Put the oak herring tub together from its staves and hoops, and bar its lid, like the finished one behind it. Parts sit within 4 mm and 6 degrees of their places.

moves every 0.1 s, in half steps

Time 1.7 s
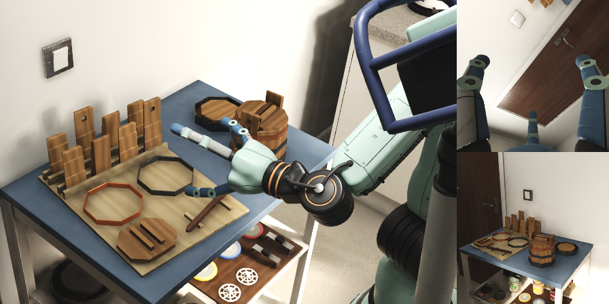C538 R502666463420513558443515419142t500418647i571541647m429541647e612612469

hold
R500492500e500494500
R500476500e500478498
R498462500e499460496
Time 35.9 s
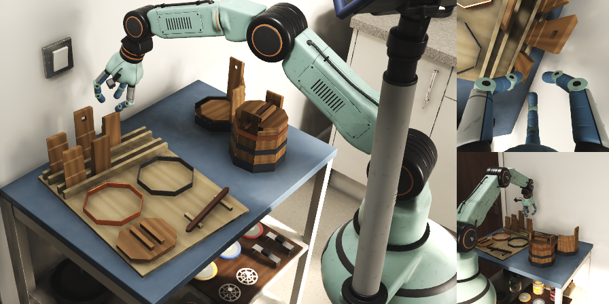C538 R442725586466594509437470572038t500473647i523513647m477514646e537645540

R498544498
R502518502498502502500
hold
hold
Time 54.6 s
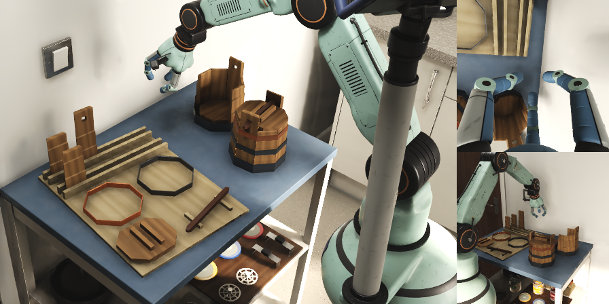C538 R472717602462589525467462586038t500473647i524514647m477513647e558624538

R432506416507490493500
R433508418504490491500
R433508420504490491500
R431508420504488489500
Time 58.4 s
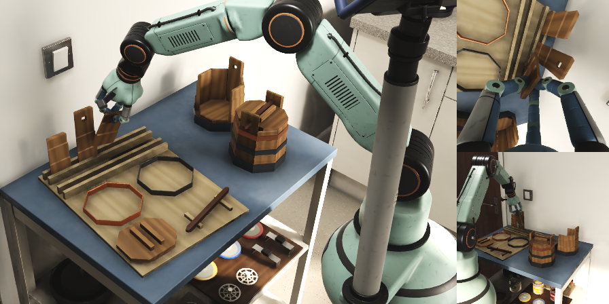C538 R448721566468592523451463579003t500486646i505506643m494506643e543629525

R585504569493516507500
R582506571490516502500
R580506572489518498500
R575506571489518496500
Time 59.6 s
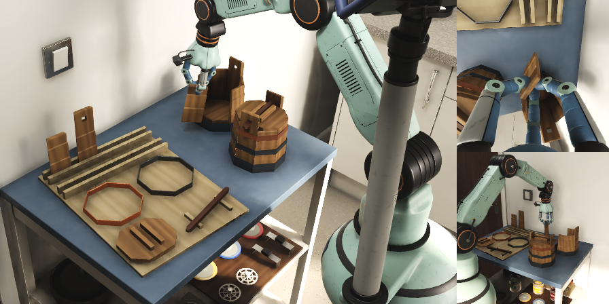C538 R496726610487599508482490598003t500486646i505506643m494506643e559631550

R555510560488514482500
R544510548491512485500
R524506528496508491500
hold
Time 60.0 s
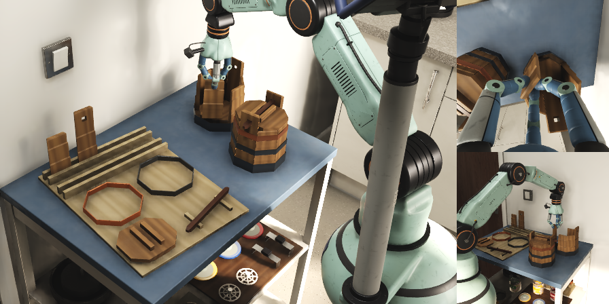C538 R507728623500600500492500600003t500486646i505506643m494506643e558639558

hold
hold
R515506505498498500500
R529514511496498499500
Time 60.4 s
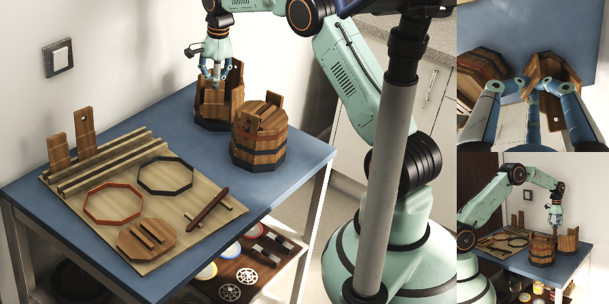C538 R508729623500600500492500600003t500486646i505506643m494506643e559639558

R529516511
R522516510498498500500
R511516506
R505518503
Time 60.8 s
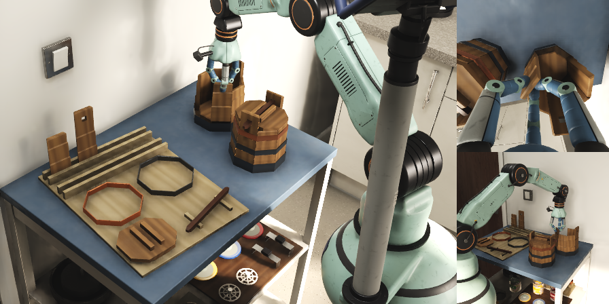C538 R513732625501600498490502600003t500486646i505506643m494506643e560640560

R500520502
R500522500
R500526500
R500524500
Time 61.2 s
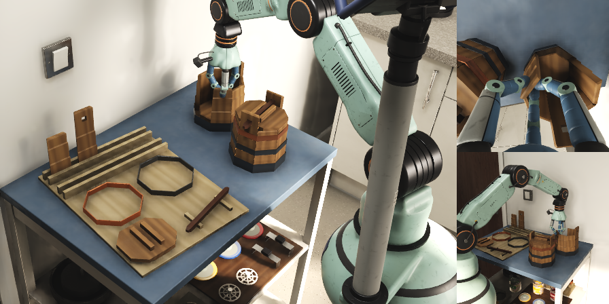C538 R513737625501600498490502600003t500486646i505506643m494506643e560642562

R500516500
hold
hold
R500500500
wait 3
Rt500511495i491493494m509493494
Rt500502499i498499499m502499499
Rt500498500i501501500m499501500
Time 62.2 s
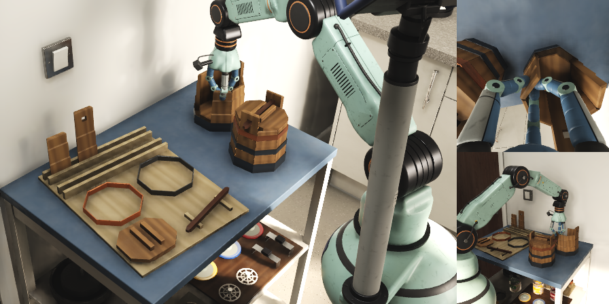C538 R513739625501600498490502600004t500486646i505506643m494506643e559642562

Ri502501500m498501500
hold
hold
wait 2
R497472496500498500500t500490500i511505501m490505501
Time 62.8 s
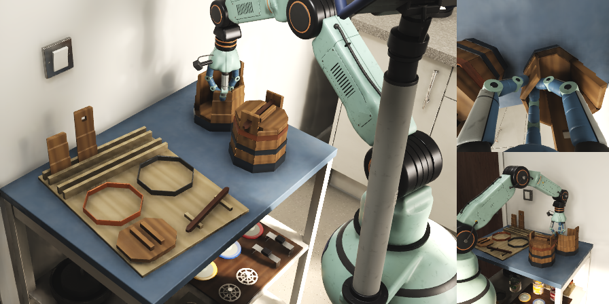C538 R513739625501600498490502600009t500484646i507507643m492507643e559642562

R490446492502488502500t500487500i516507502m484507502
R470448473508462509500i515506503m485506503
R448464455511438514500t500496500i509503502m491503502
R436472445515426515500
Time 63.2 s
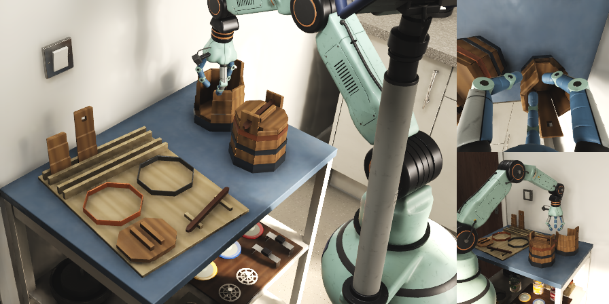C538 R508730622496600502471497596036t500472646i521513645m478513645e560635555

R436474445519424515500t500501501i501500501m499500501
R438474447523426512500
R438474447524426509500
R438476447526426509500
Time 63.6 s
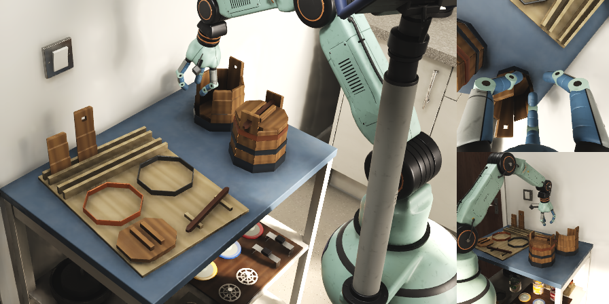C538 R494724610483598511426480564038t500472647i524514647m476514647e560627545

R436476447528426507500
R434478448529428502500
R432480446531428502500
R430480445531426500500
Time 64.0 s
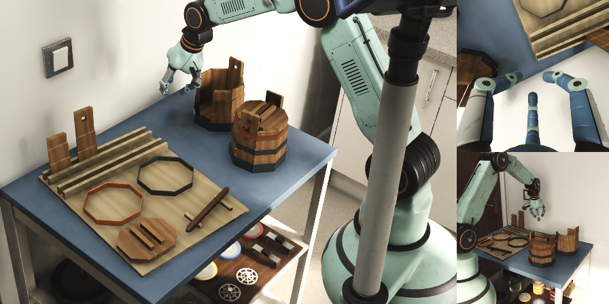C538 R478719597469593520405468502038t500473647i523514647m476514647e559623537

R430480447532428496500
R429484449533430493500
R427486449533430491500
R424488448533430489500
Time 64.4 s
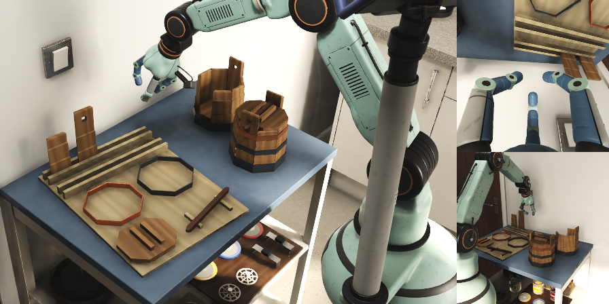C538 R462715586462589524418479446038t500473647i523514647m476514647e555623531

R422488448530430488500
R421490451530430486500
R419492451529430484500
R416494449529428484500
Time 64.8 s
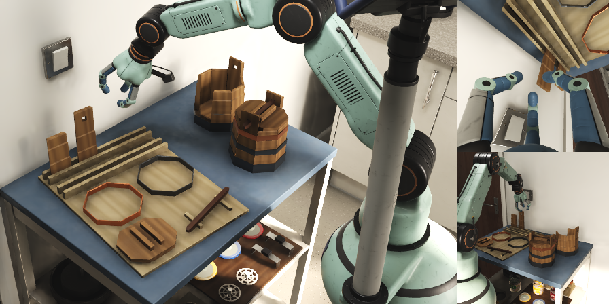C538 R445712575459588523457503410038t500473647i523514647m476514647e546629528

R414494450529428482500
R414496450529428482500
R416498449527428484500
R419504451527428484500
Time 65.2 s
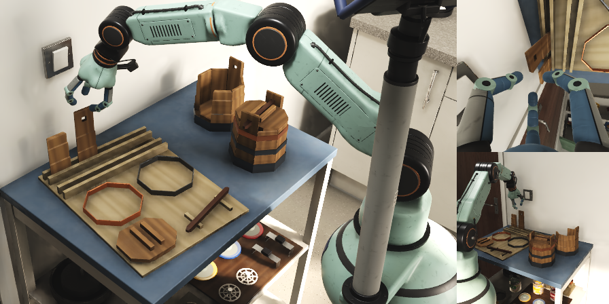C538 R426711563460589520512526404038t500473647i523514647m476514647e533641525

R424516456526430487500
R445550468518440490500
R468580484513454491500
R487580495507474495500
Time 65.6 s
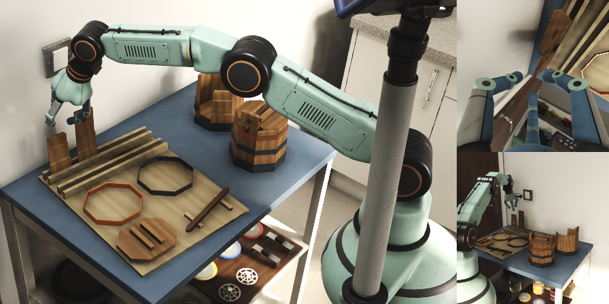C538 R414722556461591515555536424038t500473647i523514647m476514647e523659524

R496564499502488500500
R500536500
hold
hold
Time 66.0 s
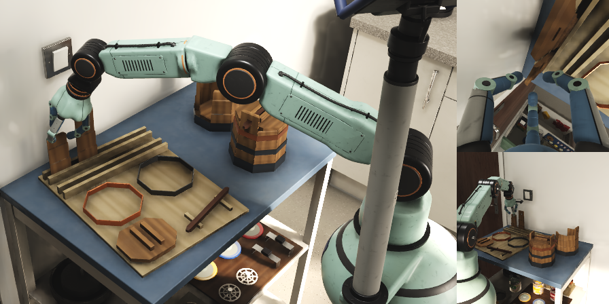C538 R414731556460591513559536428038t500473647i523514647m476514647e522662525

hold
R495516505t500507500i495497500m505497500
R491530508t500513500i489494500m511494500
R491538508t500513500i489494500
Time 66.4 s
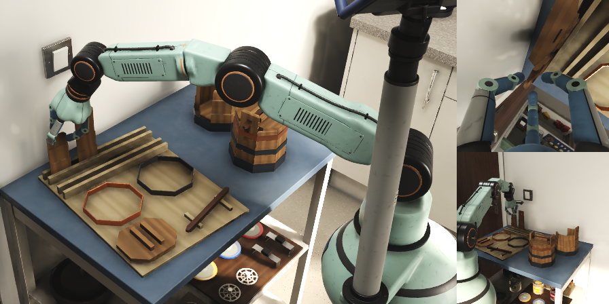C538 R413734556460591513559536428029t500478647i520512647m480511647e521665525

R493530505500500500500t500503499i497498499m503498499
R496518503t500509496i489493495m511494495
Rt500515492i482489489m518489489
Rt500520490i477486485m523486485
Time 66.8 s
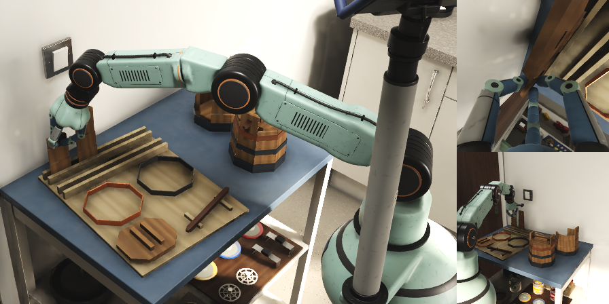C538 R412738557460591513559536428010t500485646i509508645m491508644e520669526

Rt500519490m518487487
Rt500519490
hold
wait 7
R498472500
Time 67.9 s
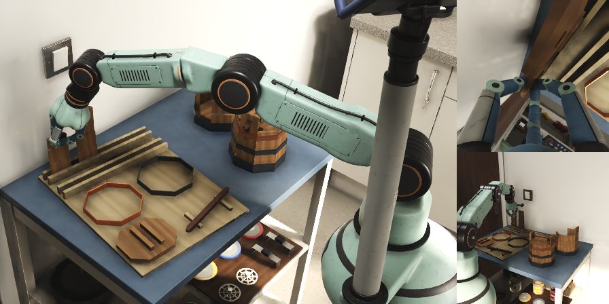C538 R412738557461591513559536428006t500485646i505507643m494507643e520669526

R502446498498502500500
R525438483482518504500
R555450469466538505500
R582460482464550501500
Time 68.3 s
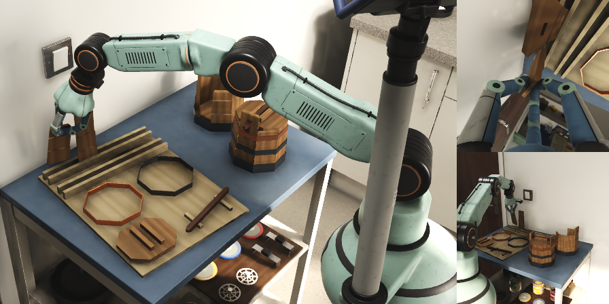C538 R418727553460591507547527416004t500487646i505507643m494507643e525655526

R595474505467552496500
R592486533475552495500
R588494554482552491500
R583500567486552493500
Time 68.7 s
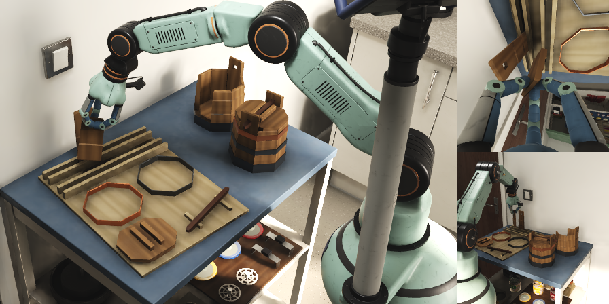C538 R438723559465593504510508401004t500487646i505507643m494507643e537638528

R574500575491550494500
R567502582493550495500
R562504585493552495500
R560504586491554498500
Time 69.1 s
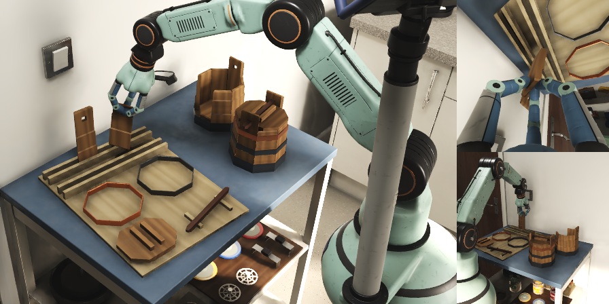C538 R453723577470595510472502404004t500487646i505507643m494507643e544633534

R558504586491552498500
R558504588493552497500
R558504588493554497500
R560504588493554497500
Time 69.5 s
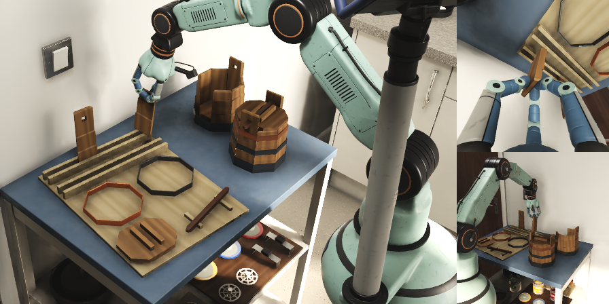C538 R466724596477596515437497423004t500487646i505507643m494507643e548634541

R560508588493554497500
R558510586495554497500
R558510588497556496500
R558510586499556494500
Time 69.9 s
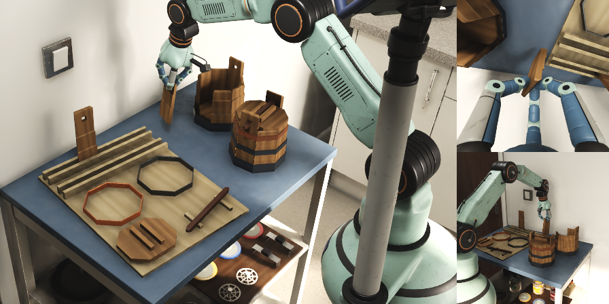C538 R477726613484597518413495450004t500487646i505507643m494507643e550638549

R557512582499554494500
R549512570499546494500
R535510552499536494500
R520504529501522496500
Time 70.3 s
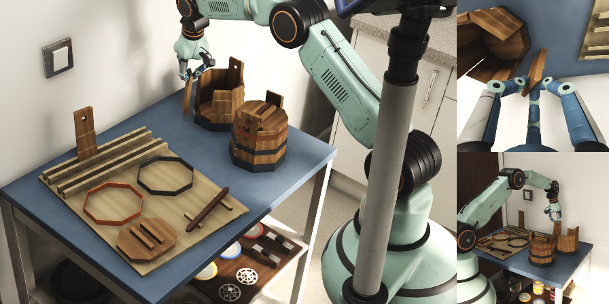C538 R490729631497598520401499488004t500487646i505507643m494507643e550647557

hold
hold
hold
R509504515501498496500
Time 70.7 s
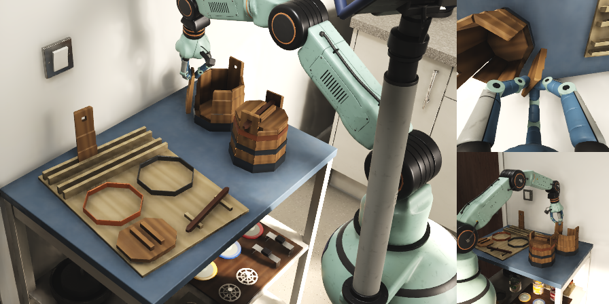C538 R490729632498598521400500492004t500487646i505507643m494507643e550647558

R520508527500498492500
R522512528500500492500
R519514525501500494500
R513514514501500496500
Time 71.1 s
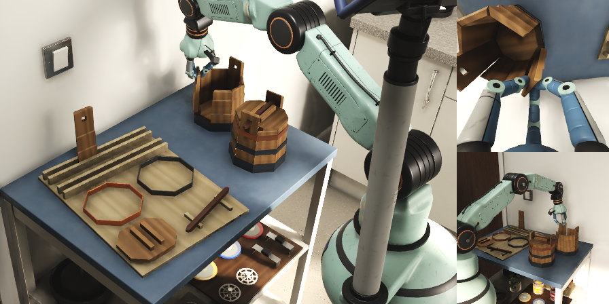C538 R495731638504598521401506491004t500487646i505507643m494507643e550652561

R507518505
R500520502
R500524500
R500526500
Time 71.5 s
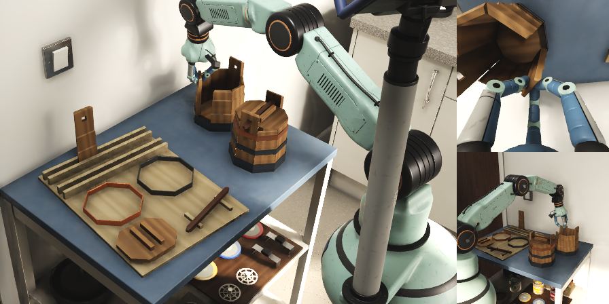C538 R496735638505598522401507491004t500487646i505507643m494507643e549654562

R500526500
R500516500
hold
hold
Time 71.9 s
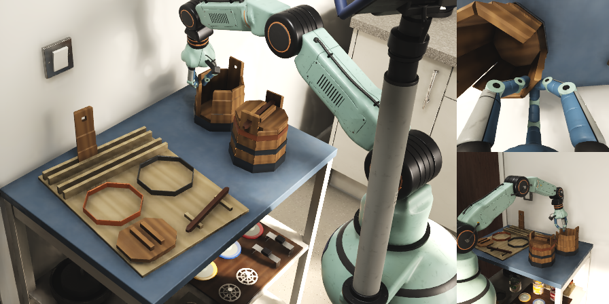C538 R496739638504598522401507491004t500487646i505507643m494507643e549655562

hold
Rt500509496i492494495m508494495
Rt500500501i499500500m501500500
Rt500498500i502501500m498501500
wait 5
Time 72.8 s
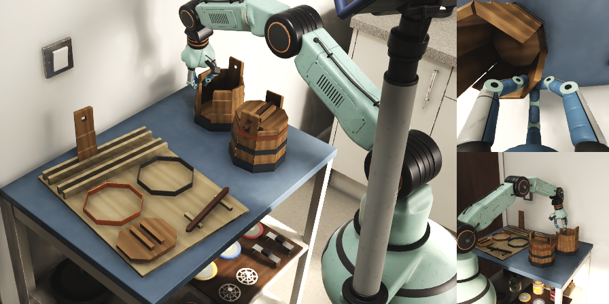C538 R496739638504598522401507491009t500484646i507508643m492508643e549655563

R497472496500502502500t500489500i512505502m488505502
R489444488501504506500t500486500i517507503m484507503
R470442463504510518500t500488500i515506503m485506503
R449454437504518528500t500496501i508503502m492503502
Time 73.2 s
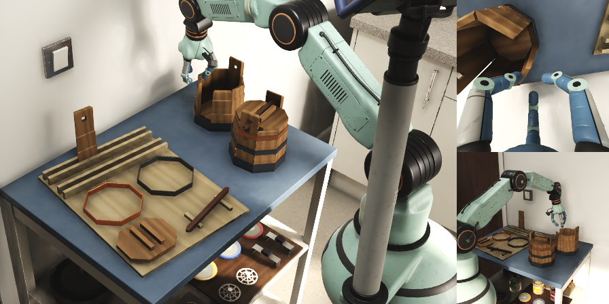C538 R491729633497597523400497497037t500471646i522514646m478514646e550648559

R438460425503524534500
R438464425503524536500
R438466425501524536500t500501500
R434468424497524535500
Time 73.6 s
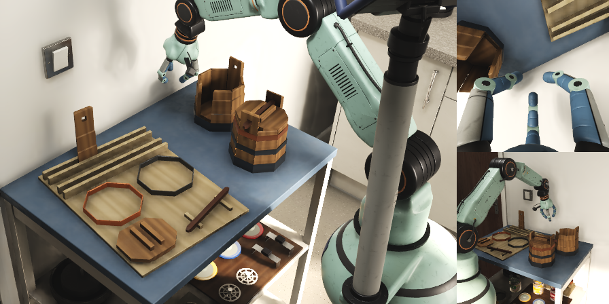C538 R476721616476593527405471515038t500472647i523514647m477514646e553634547

R432472426494524530500
R428474427491524526500
R425476429486522523500
R423480430484522520500
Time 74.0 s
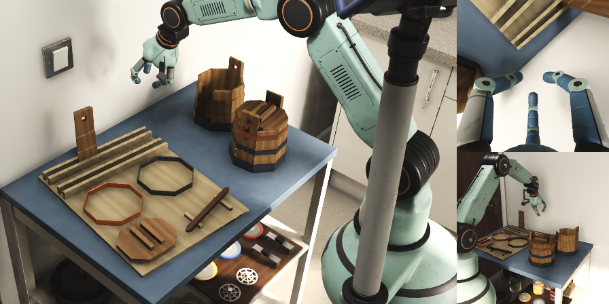C538 R460715600464590526417456534038t500473647i523514647m477514646e551630539

R421484432480524514500
R420488435477524509500
R418492437476524505500
R414494436474524503500
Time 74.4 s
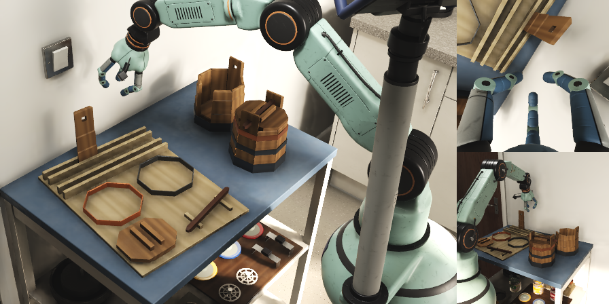C538 R443713586463591518428460556038t500473647i523514647m477514646e543636536

R414496438474524501500
R419500441475522499500
R440516455482516500500
R464530473488510500500
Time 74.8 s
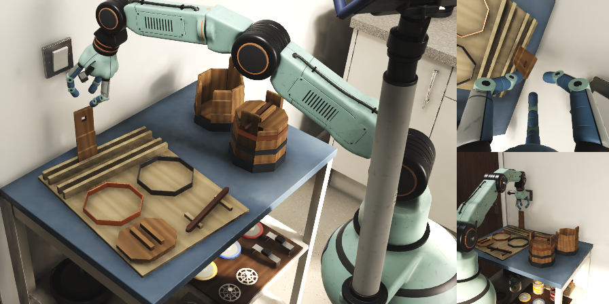C538 R428715574466594508437471572038t500473647i523514647m477514646e530653535

R484520489
hold
hold
hold
